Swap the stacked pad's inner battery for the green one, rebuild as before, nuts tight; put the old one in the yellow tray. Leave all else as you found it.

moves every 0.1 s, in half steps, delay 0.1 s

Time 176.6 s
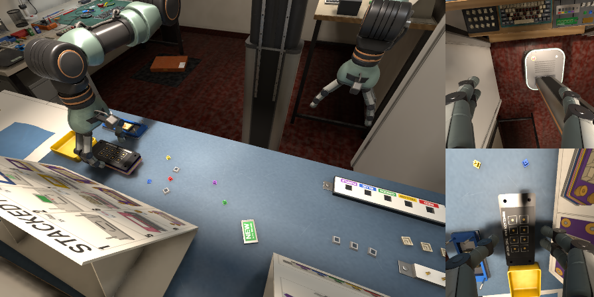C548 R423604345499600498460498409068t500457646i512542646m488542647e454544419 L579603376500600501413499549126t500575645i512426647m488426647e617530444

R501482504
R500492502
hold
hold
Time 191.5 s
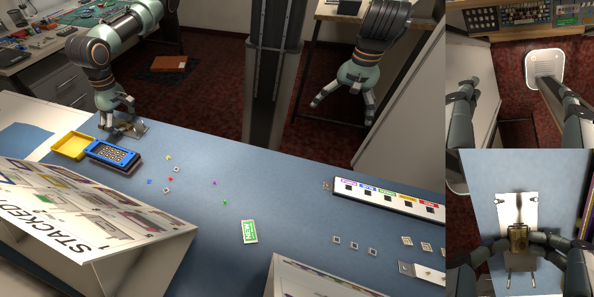C548 R418616379500600500462500407025t500477629i512519631m488519631e449547451 L579603376500600501413499549126t500575645i512426647m488426647e617530444

Rt500500499i500499499m500499499
Rt500502498i500498498m500498498
Ri500497499m500497499
Rt500502499i500496499m500496499
Rt500503499
Rt500504499
Ri500496499m500496499
R502498502
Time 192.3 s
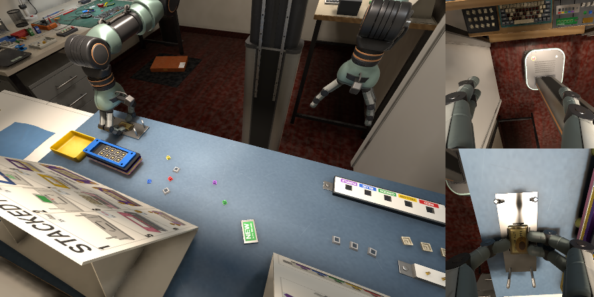C548 R418616379500600500462500407024t500478629i512519630m488519630e449547451 L579603376500600501413499549126t500575645i512426647m488426647e617530444

R502486502
R500472502
R500454502
R500446500500498500500
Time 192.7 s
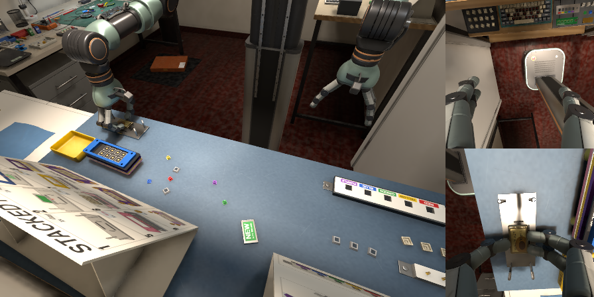C548 R418612379500600500462500407024t500478630i512518631m488518630e449547452 L579603376500600501413499549126t500575645i512426647m488426647e617530444

R491454494500484500500
R477472486500466500500
R459486475500438500500
R443496463500414500500
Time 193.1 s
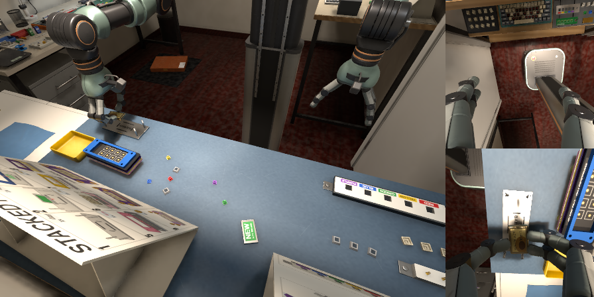C548 R415603377500600500481500402024t500478630i512518631m488518630e445546451 L579602376500600501413499549126t500575645i512426647m488426647e617530444

R436500459500404500500
R436500461500402500500
R436498461500400500500
R438498462500404500500
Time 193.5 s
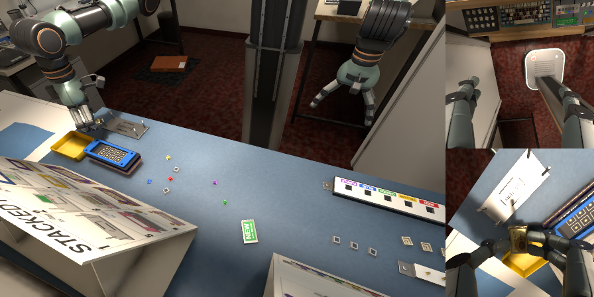C548 R401604367501600500551500414024t500478630i512518631m488518630e437542440 L579602376500600501413499549126t500575645i512426647m488426647e617530444

R445498467498414502500
R454498472498428502500
R471498483500452500500
R491496494500480500500
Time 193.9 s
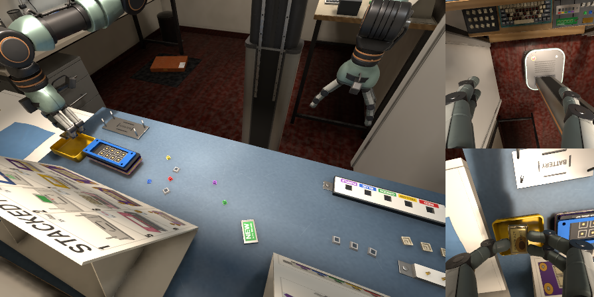C548 R389604360501600500590500457024t500478630i512518631m488518630e432537428 L579603376500600501413499549126t500575645i512426647m488426647e617530444

hold
R503498504
hold
hold
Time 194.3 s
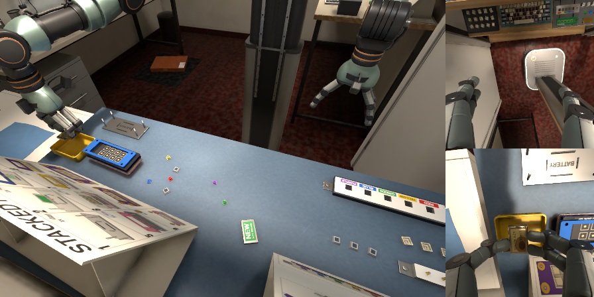C548 R389604360501600500592500461024t500478630i512518631m488518630e431536426 L579602376500600501413499549126t500575645i512426647m488426647e617530444

hold
hold
hold
hold
R501510496
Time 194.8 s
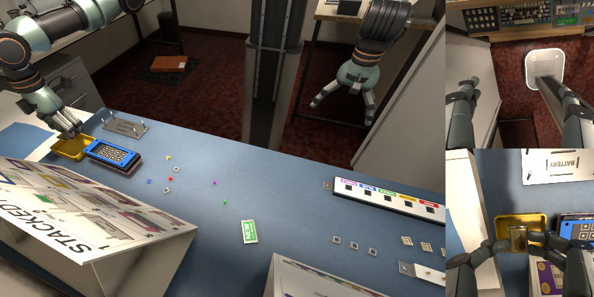C548 R389604360500600500592500461024t500478630i512518631m488518630e431536426 L579603376500600501413499549126t500575645i512426647m488426647e617530444

R503524491
R503532493498498502500t500505497
R502538500
R500532502500500500500
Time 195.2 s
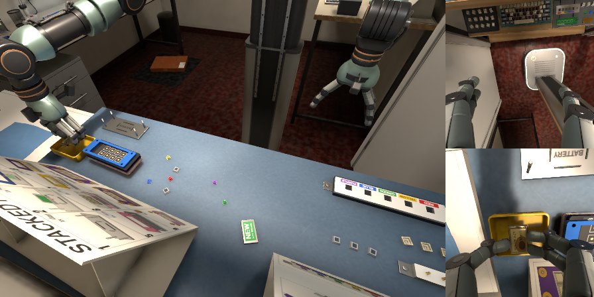C548 R389610358500600500592500462024t500478630i512518631m488518631e432536424 L579603376500600501413499549126t500575645i512426647m488426647e617530444

R500518502
hold
R502500502
hold
hold
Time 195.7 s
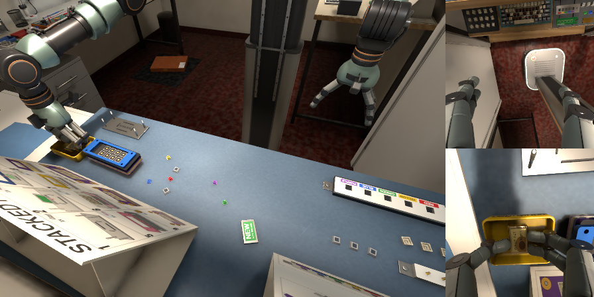C548 R389614358500600500592500461024t500478629i512518631m488518631e433536422 L579603376500600501413499549126t500575645i512426647m488426647e617530444

Rt500503498i500497499m500497499
Rt500501500i500499500m500499500
Rt500499500i500501500m500501500
Rt500498500i500502500m500502500
Rt500496500i500504500m500504500
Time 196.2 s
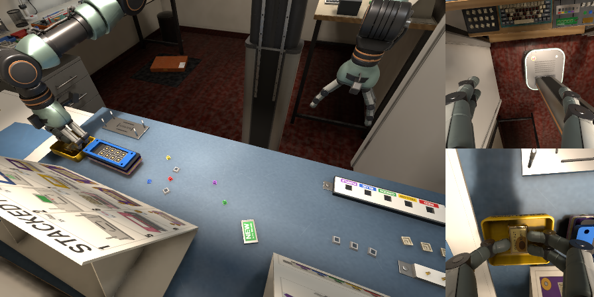C548 R389614358500600500592500461024t500478629i512518631m488518631e433536422 L579603376500600501413499549126t500575645i512426647m488426647e617530444

Ri500505500m500505500
hold
Rt500498500
R500500502t500498500
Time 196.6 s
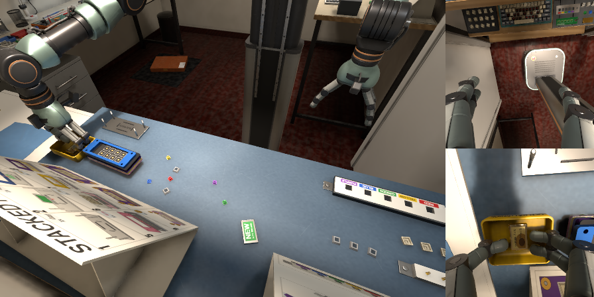C548 R389614358500600500592500461031t500475629i512523631m488523631e433536422 L579603376500600501413499549126t500575645i512426647m488426647e617530444

hold
hold
hold
R500484502t500496501i500502500m500502500
R500468502
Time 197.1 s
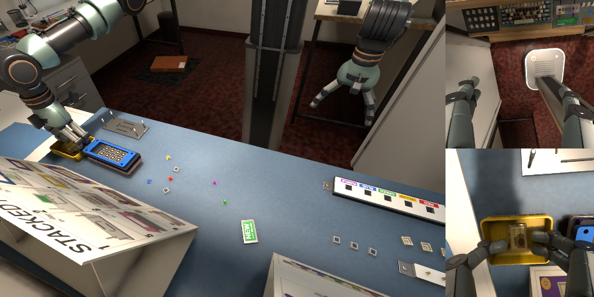C548 R389613358500600500592500461033t500473629i512524631m488524631e433536422 L579603376500600501413499549126t500575645i512426647m488426647e617530444

R500456502t500499501
R502452502t500502500
R513456496
R528464487
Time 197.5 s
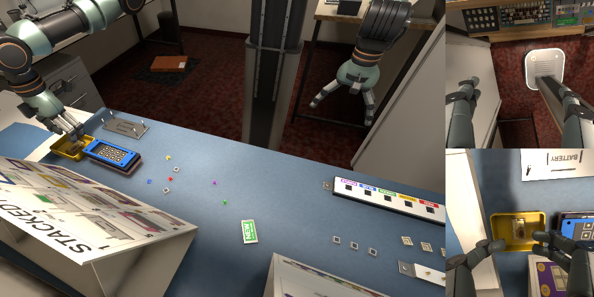C548 R389604358500600500592500461037t500472630i512526631m488526631e432536425 L579602376500600501413499549126t500575645i512426647m488426647e617530444

R552478473
R576488460
R595492451
R606492445
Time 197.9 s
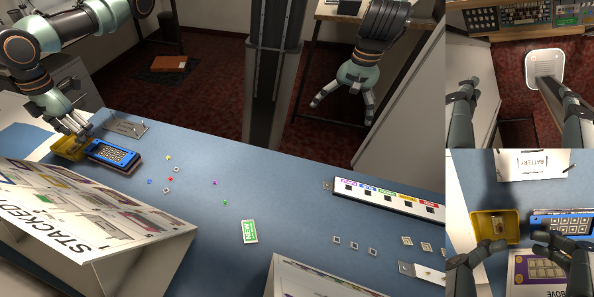C548 R402600351500600500592500461036t500473629i512526631m488526631e438539422 L579602376500600501413499549126t500575645i512426647m488426647e617530444

R612492442
R604492447
R589494454
R565494466
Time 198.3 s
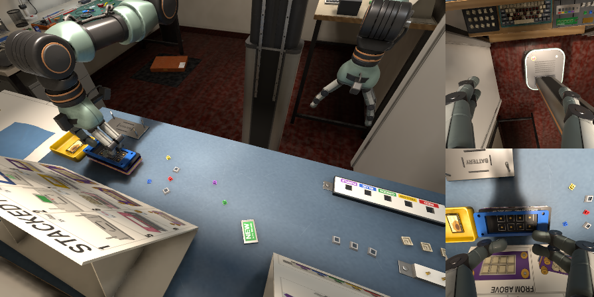C548 R425599339500600500592500461036t500473629i512526631m488526631e454541414 L579603376500600501413499549126t500575645i512426647m488426647e617530444

R535496482
hold
hold
hold
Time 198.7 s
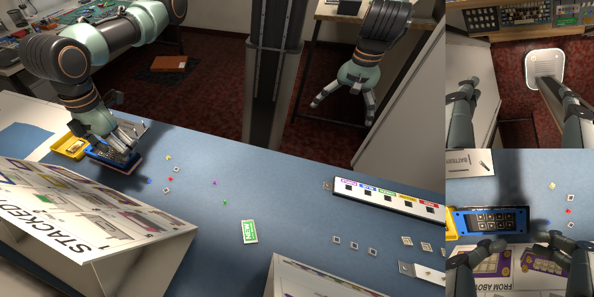C548 R432599335500600500592500461036t500473629i512526631m488526631e460541410 L579603376500600501413499549126t500575645i512426647m488426647e617530444

hold
hold
R502498502 B500504503
B501514514
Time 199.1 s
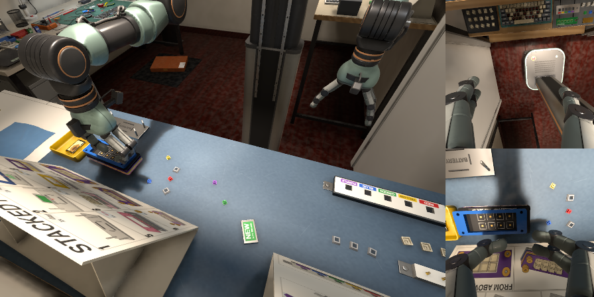C548 R432599335500600500592500461036t500473629i512526631m488526631e460541410 L579603376500600501413499549126t500575645i512426647m488426647e617530444

B502529528
B502543540
B502552549
B502558555
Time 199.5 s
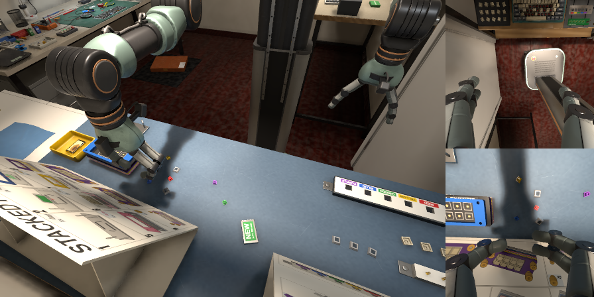C548 R454599321501600500595499470036t500473629i512526631m488526631e473541400 L597602375500600501408500540126t500575645i512426647m488426647e627530446

B502558555
B502553551
B502544543
B501530530
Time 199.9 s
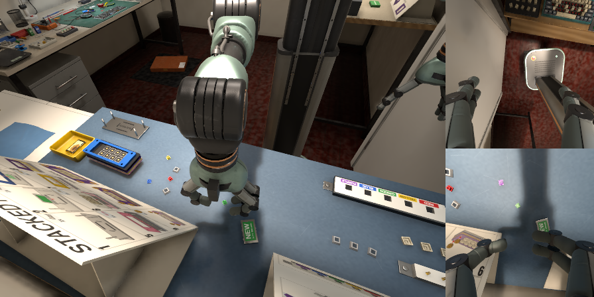C548 R499599300499600500599501486036t500473629i512526631m488526631e504541381 L631603377499600501403498525126t500575645i512426647m488426647e648530452

B501516517
hold
hold
hold
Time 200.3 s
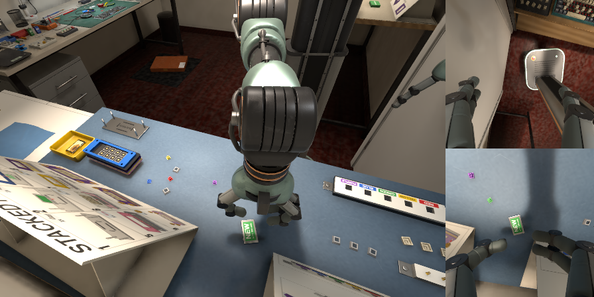C548 R510599296500600500600500490036t500473629i512526631m488526631e515541376 L639603379499600501402499521126t500575645i512426647m488426647e654530455

hold
hold
hold
hold
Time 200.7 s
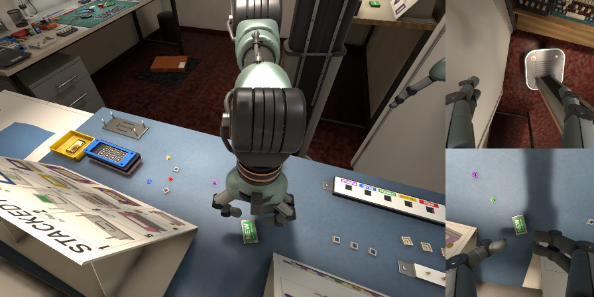C548 R510599296500600500600500490036t500473629i512526631m488526631e515541376 L638603379499600501402499521126t500575645i512426647m488426647e654530455

hold
hold
hold
R498516502500492500500
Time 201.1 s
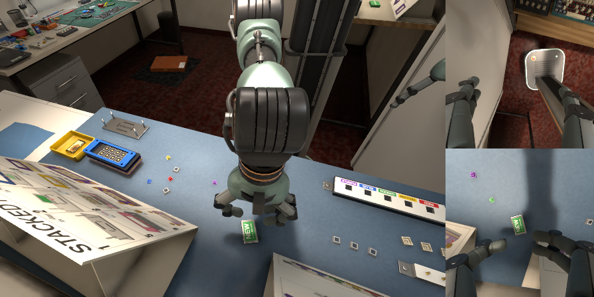C548 R510599296500600500600500490036t500473629i512526631m488526631e515541376 L638603379499600501402499521126t500575645i512426647m488426647e654530455

R499534504500484500500
R499538504500484500500
R498536502500486500500
R498520502498490500500
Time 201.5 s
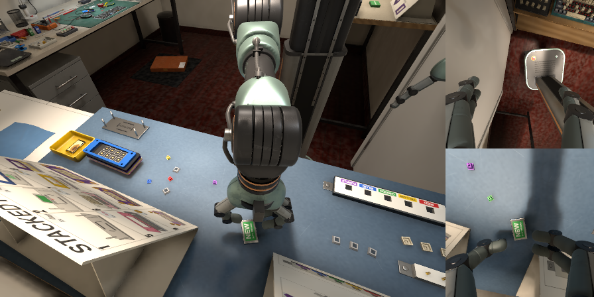C548 R510606297500600501600500500036t500473629i512526631m488526631e515541376 L638603379499600501402499521126t500575645i512426647m488426647e654530455

R498504502
hold
hold
hold
hold
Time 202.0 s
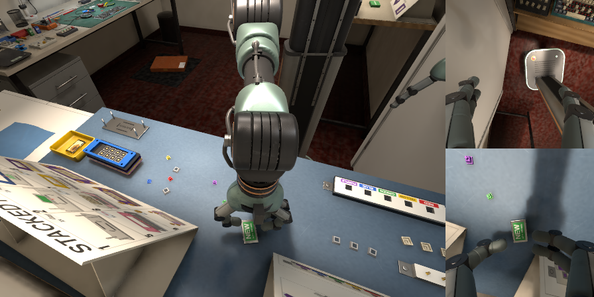C548 R509608297500600500600500503036t500473629i512526631m488526631e514541376 L638603379499600501402499521126t500575645i512426647m488426647e654530455

hold
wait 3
R498522500500494500500
R496546499500486500500
R496546501
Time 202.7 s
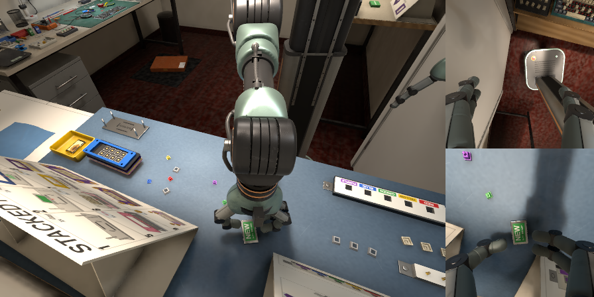C548 R509611296500600500600500507036t500473629i512526631m488526631e514541375 L638603379499600501402499521126t500575645i512426647m488426647e654530455

R498532502
R498516502
hold
R500498502
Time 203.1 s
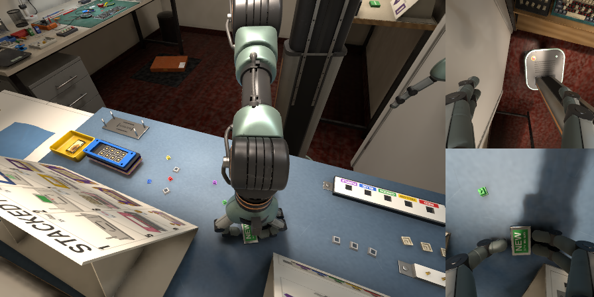C548 R509618296500600500600500509036t500473629i512526631m488526631e514540373 L638603379499600501402499521126t500575645i512426647m488426647e654530455

hold
Rt500504500i500495500m500495500
Rt500505500
Ri500495500m500495500
Rt500503500i500495500m500495500
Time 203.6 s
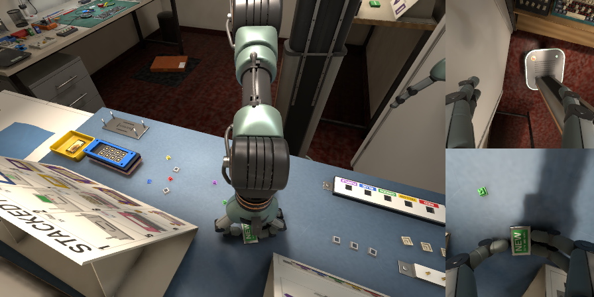C548 R509618296500600500600500509030t500476630i512523631m488523631e514540373 L638603379499600501402499521126t500575645i512426647m488426647e654530455

Rt500502500i500495500m500495500
Rt500497500i500497500m500498500
Rt500500499i500499499m500499499
Rt500502498i500499498m500499498
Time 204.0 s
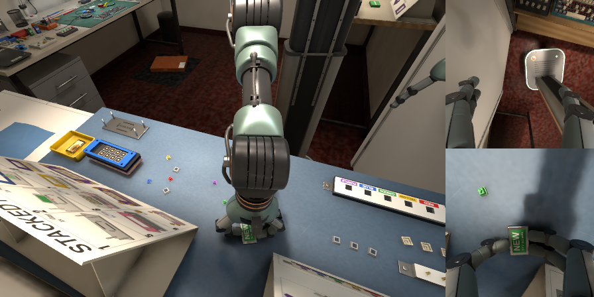C548 R509617296500600500600500509025t500477630i512519631m488519631e514540373 L638603379499600501402499521126t500575645i512426647m488426647e654530455

Ri500499498m500498498
Rt500504499i500497499m500497499
hold
Ri500497500m500497500
Rt500504498i500496499m500496499
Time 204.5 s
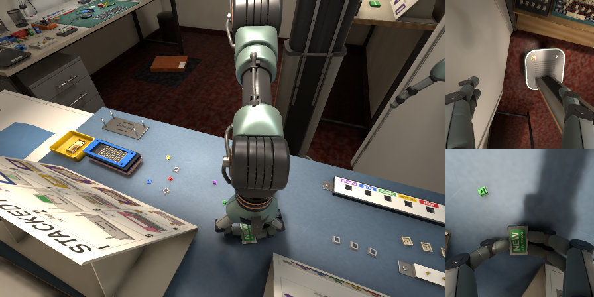C548 R509617296500600500600500509024t500477629i512518630m488518630e514540373 L638603379499600501402499521126t500575645i512426647m488426647e654530455

R500496502t500505498
R498478502i500496499m500496499
R498456502
R500440502
R499436504
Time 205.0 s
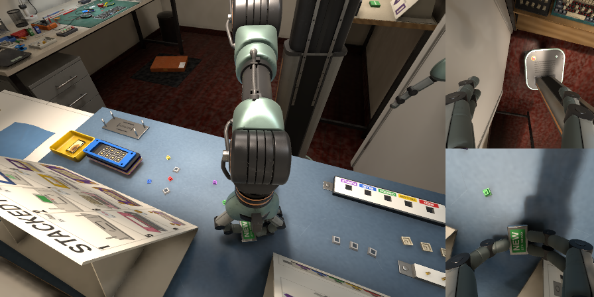C548 R509613296500600500600500509024t500477629i512518631m488518631e514540375 L638603379499600501402499521126t500575645i512426647m488426647e654530455

R492448512502510500500
R479460520502524500500
R460478538500544500500
R443492555500564500500
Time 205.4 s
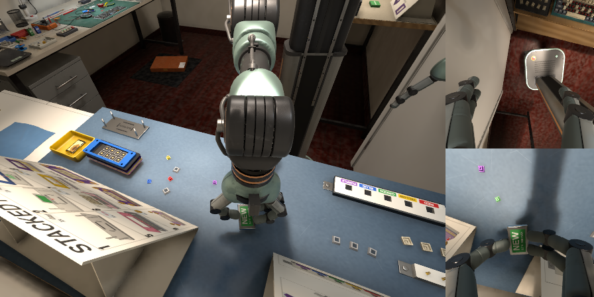C548 R507602298500600500600500501024t500477630i512518631m488518631e513542378 L638603379499600501402499521126t500575645i512426647m488426647e654530455

R425496572500584500500
R417494582500596498500
R413494584500602498500
R411494585500604500500
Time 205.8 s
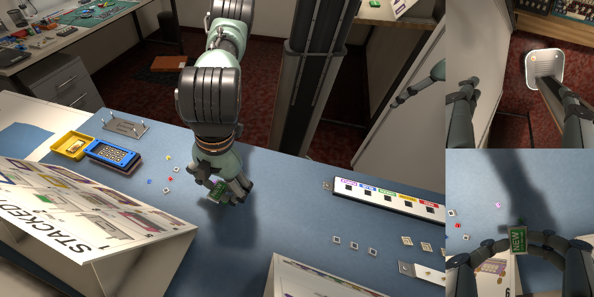C548 R491600313500600500583500444024t500477630i512518631m488518631e499546392 L638603379499600501402499521126t500575645i512426647m488426647e654530455

R411496585502604500500
R417496582502600500500
R433494567500582500500
R452494549500560500500
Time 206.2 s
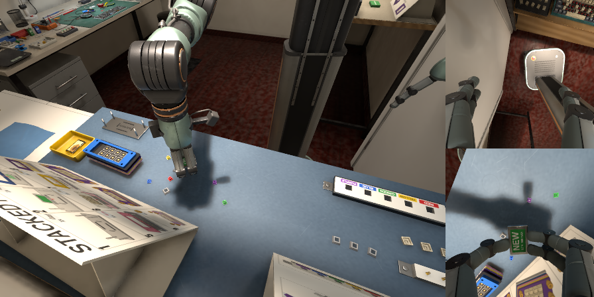C548 R472599331500600500520500402024t500477630i512518631m488518631e478541410 L638602379499600501402499521126t500575645i512426647m488426647e654530455

R476496527500534500500
R493498507
hold
hold
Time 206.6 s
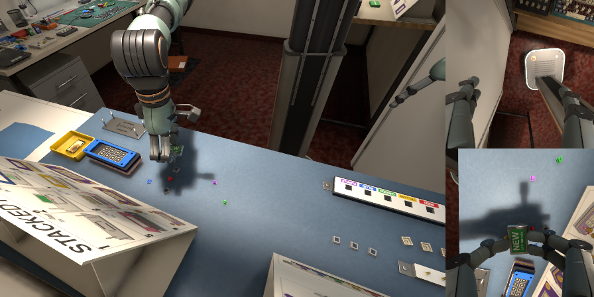C548 R465599338500600500491500400024t500477630i512518631m488518631e469536417 L638602379499600501402499521126t500575645i512426647m488426647e654530455

hold
hold
B500497496
B500490483
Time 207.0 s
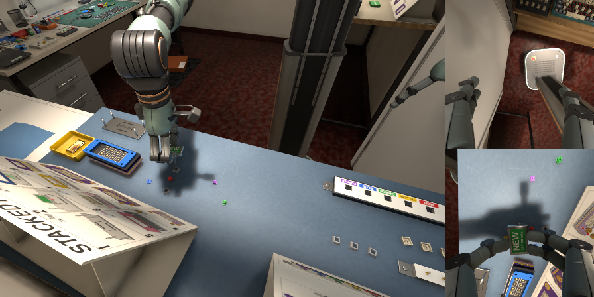C548 R465599337500600500492500400024t500477630i512518631m488518631e469536417 L638602379499600501402499521126t500575645i512426647m488426647e654530455

B500479465
B500469450
B500463442
B500462440
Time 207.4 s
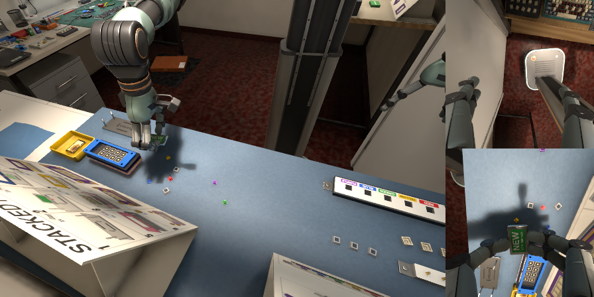C548 R450598349499600500482500402024t500477630i512518631m488518631e460536428 L626603374499600501405499530126t500575645i512426647m488426647e648530448

B499464442
B499471452
B500480466
B500491484
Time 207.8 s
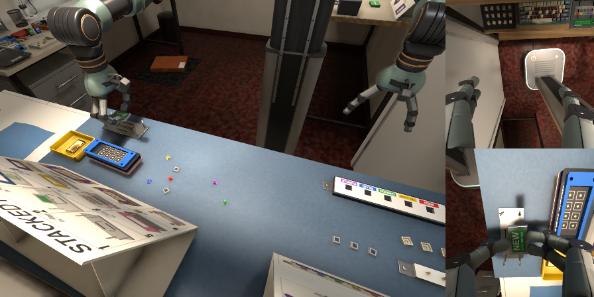C548 R421600375501600500465500406024t500477630i512518631m488518631e446536450 L598602368500600501411500546126t500575645i512426647m488426647e635530437

hold
hold
hold
hold
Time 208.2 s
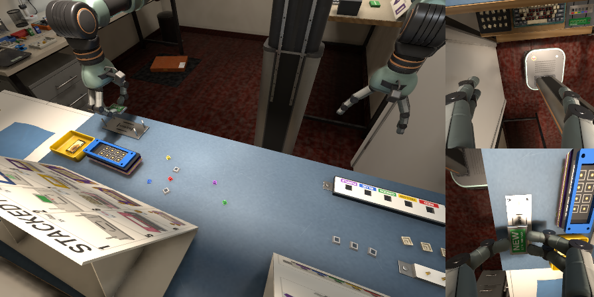C548 R419599379500600500463500407024t500477630i512518631m488518631e445536453 L596603368500600501413499548126t500575645i512426647m488426647e634530435

hold
hold
hold
hold
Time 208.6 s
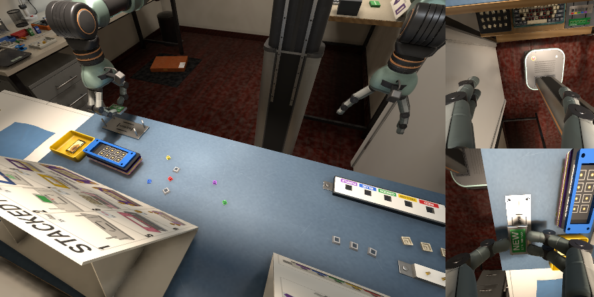C548 R418599379500600500463500407024t500477630i512518631m488518631e445536453 L596602368500600501412499548126t500575645i512426647m488426647e633530436

hold
R502508500
R502520500
R502534500
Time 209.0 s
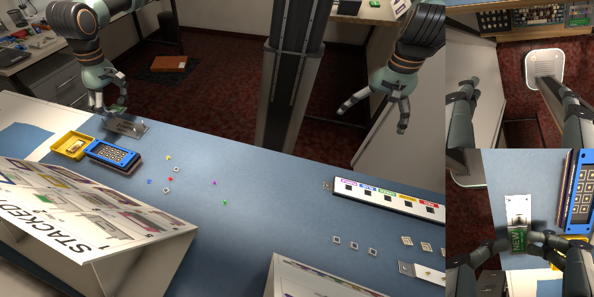C548 R418600379500600500463500407024t500477630i512518631m488518631e445536453 L596603368500600501412499548126t500575645i512426647m488426647e633530436

R502546500
R502546500500502500500
R504536499
R502520500
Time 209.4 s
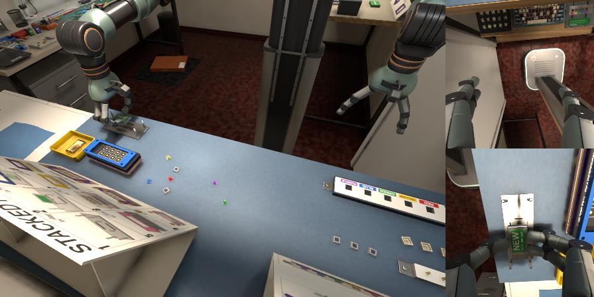C548 R418609379500600500462500407024t500477630i512518631m488518631e450539450 L596602368500600501412499548126t500575645i512426647m488426647e633530436

hold
R500498502
hold
hold
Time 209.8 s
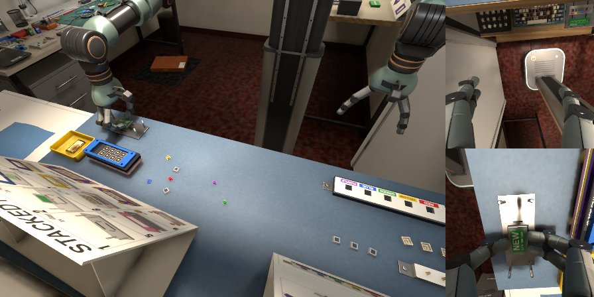C548 R419612378500600500462500408024t500477630i512518631m488518631e451540450 L596602368500600501412499548126t500575645i512426647m488426647e633530436

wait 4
R500504500
R500510498
R502510498
R502508500
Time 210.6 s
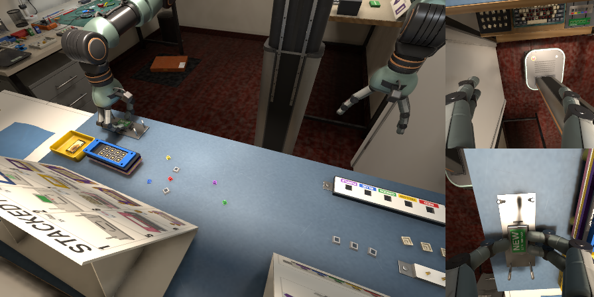C548 R418613378500600500462500408024t500477630i512518631m488518631e451540449 L596602368500600501412499548126t500575645i512426647m488426647e633530436

R502506502
R502506502
hold
R500500500
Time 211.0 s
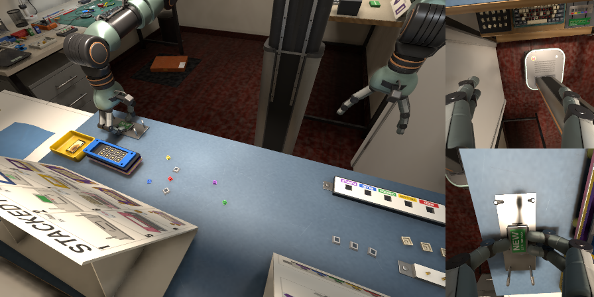C548 R419615378500600500462500407024t500477630i512518631m488518631e452541448 L596602368500600501412499548126t500575645i512426647m488426647e633530436

R500500500
hold
hold
hold
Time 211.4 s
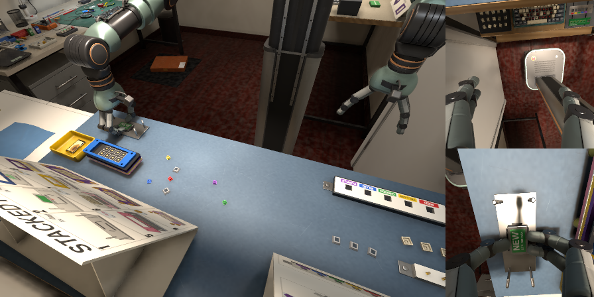C548 R418615378500600500462500408024t500477630i512518631m488518631e452541448 L596602368500600501412499548126t500575645i512426647m488426647e633530436

Rt500503499i500498500m500498499
Rt500499500i500499500m500499500
Rt500498500i500502500m500502500
Rt500497500i500503500m500503500
Rt500496500i500506500m500506500
Rt500495500i500508500m500508500
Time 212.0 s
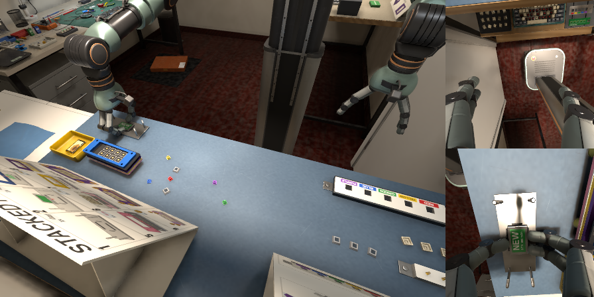C548 R418615378500600500462500408027t500475630i512520631m488520631e452541448 L596602368500600501412499548126t500575645i512426647m488426647e633530436

Rt500497500
hold
hold
hold
hold
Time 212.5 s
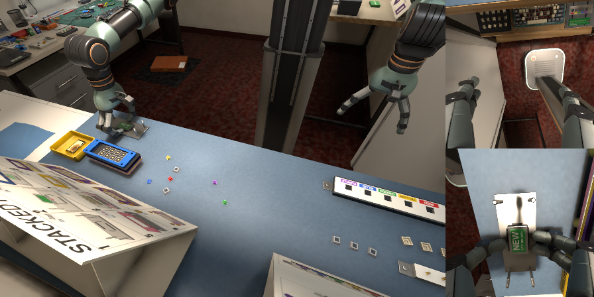C548 R418615378500600500462500408038t500471630i512527631m488527631e452541448 L596602368500600501412499548126t500575645i512426647m488426647e633530436

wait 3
R502480502t500494501i500506501m500506501
R502460502
R502450502t500495501
R500448498t500498501
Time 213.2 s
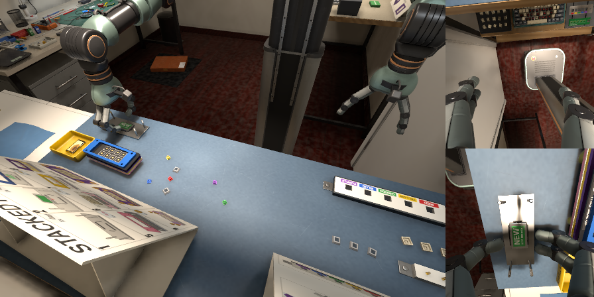C548 R419610378500600500462500408047t500467630i512531632m488531632e451540450 L596602368500600501412499548126t500575645i512426647m488426647e633530436

R502452487
R503462473
R505478446500502500500
R507488424
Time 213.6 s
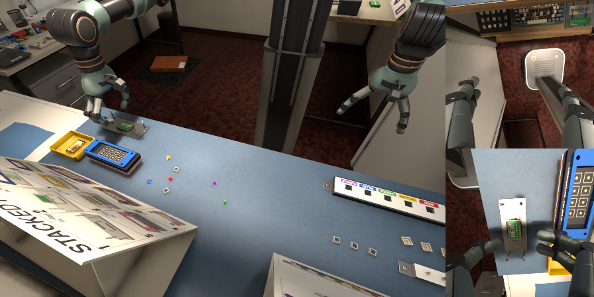C548 R419601374500600500462500408050t500465631i512532632m488533632e448538449 L596602368500600501412499548126t500575645i512426647m488426647e633530436

R509492401498502502500
R509492391498502502500
R510492409
R507492434
